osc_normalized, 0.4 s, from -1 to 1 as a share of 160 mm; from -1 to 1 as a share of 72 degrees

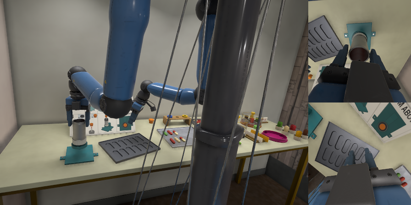R 450 -141 904, 30 16 -94, 47 -88 0, 32. L 473 169 954, 0 0 -100, 67 74 0, 65. Base. Camera -291 566 1298, 62 -74 -26, -75 -65 9

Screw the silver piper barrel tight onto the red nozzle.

[0.000, 0.000, 0.000, 0.000, 0.000, 0.000, 0.33, -0.003, 0.001, -0.002, 0.004, -0.002, 0.228, -0.03, 0.000, 0.000, 0.000]
